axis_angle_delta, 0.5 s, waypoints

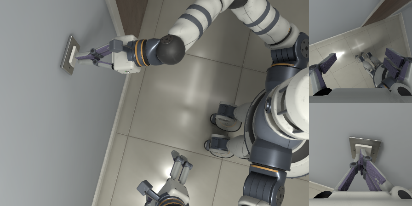R 604 1 1198, 91 23 -34, 24 -97 0, 0. L 335 236 1131, 18 -40 -90, -39 -87 30, 120. Camera 375 171 1985, 4 -13 -99, -97 -24 0

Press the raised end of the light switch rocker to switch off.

right position: 1.1 0.0 0.0; rotation: 0.35 -0.94 0.02 0.3; gripper: 0.0
left position: 0.0 0.0 0.0; rotation: -0.91 0.18 -0.37 0.1
